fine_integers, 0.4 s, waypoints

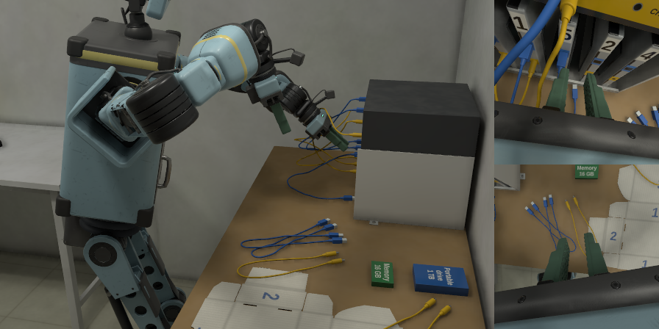R 375 -298 1217, 38 -1 -92, -1 -100 1, 22. L 600 76 1020, 73 -23 -65, -30 -95 0, 22. Base. Camera 222 -1498 1632, 5 92 -39, 100 -6 -2
37456,-29797,121688,30686,-53,6059,2190,60029,7587,102002,27096,-4188,12564,2187,0,0,0

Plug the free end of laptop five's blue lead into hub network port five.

37481,-29851,121676,30688,-53,6061,2190,57385,1547,100828,27486,-4392,11637,2187,25,-10,-3
